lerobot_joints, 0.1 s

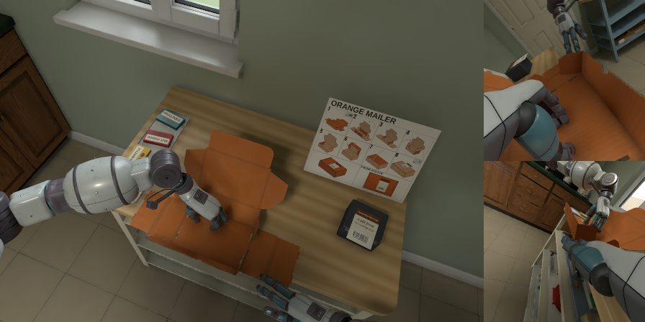R joints 48 83 -61 123 103 -28 -54, 449 -291 809, 5 13 -99, 36 92 14, 35, tips 73 128 91, 38 177 119, 6 189 126. L joints 69 41 -61 105 81 -65 -39, 611 47 843, 1 0 -100, -2 100 0, 36, tips 21 -30 153, 30 -85 154, 6 -86 154. Torso joints 484. Base. Camera 224 -156 1823, 55 15 -82, 34 -94 6
{"right_j1.pos": 47.6, "right_j2.pos": 83.0, "right_j3.pos": -61.1, "right_j4.pos": 122.7, "right_j5.pos": 102.6, "right_j6.pos": -27.8, "right_j7.pos": -54.0, "right_grip.pos": 30, "right_thumb_x.pos": 72.7, "right_thumb_y.pos": 127.8, "right_thumb_z.pos": 91.4, "right_index_x.pos": 37.9, "right_index_y.pos": 177.4, "right_index_z.pos": 119.3, "right_middle_x.pos": 5.9, "right_middle_y.pos": 189.5, "right_middle_z.pos": 125.8, "left_j1.pos": 68.7, "left_j2.pos": 41.1, "left_j3.pos": -60.6, "left_j4.pos": 105.2, "left_j5.pos": 81.0, "left_j6.pos": -65.3, "left_j7.pos": -38.8, "left_grip.pos": 30, "left_thumb_x.pos": 20.9, "left_thumb_y.pos": -29.7, "left_thumb_z.pos": 152.8, "left_index_x.pos": 29.7, "left_index_y.pos": -85.0, "left_index_z.pos": 154.2, "left_middle_x.pos": 5.9, "left_middle_y.pos": -86.3, "left_middle_z.pos": 154.2, "t1.pos": 484.3, "forward.pos": 0.0, "left.pos": 0.0, "turn_left.pos": 0.0}

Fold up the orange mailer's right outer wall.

{"right_j1.pos": 41.3, "right_j2.pos": 84.8, "right_j3.pos": -63.4, "right_j4.pos": 124.4, "right_j5.pos": 106.8, "right_j6.pos": -15.9, "right_j7.pos": -59.7, "right_grip.pos": 30, "right_thumb_x.pos": 72.7, "right_thumb_y.pos": 127.8, "right_thumb_z.pos": 91.3, "right_index_x.pos": 38.3, "right_index_y.pos": 177.7, "right_index_z.pos": 118.7, "right_middle_x.pos": 6.2, "right_middle_y.pos": 189.6, "right_middle_z.pos": 125.7, "left_j1.pos": 68.1, "left_j2.pos": 41.0, "left_j3.pos": -61.0, "left_j4.pos": 104.4, "left_j5.pos": 80.6, "left_j6.pos": -64.8, "left_j7.pos": -39.7, "left_grip.pos": 29, "left_thumb_x.pos": 21.7, "left_thumb_y.pos": -31.3, "left_thumb_z.pos": 152.8, "left_index_x.pos": 30.3, "left_index_y.pos": -85.7, "left_index_z.pos": 154.8, "left_middle_x.pos": 5.9, "left_middle_y.pos": -86.4, "left_middle_z.pos": 154.2, "t1.pos": 483.4, "forward.pos": 0.0, "left.pos": -0.1, "turn_left.pos": 0.0}
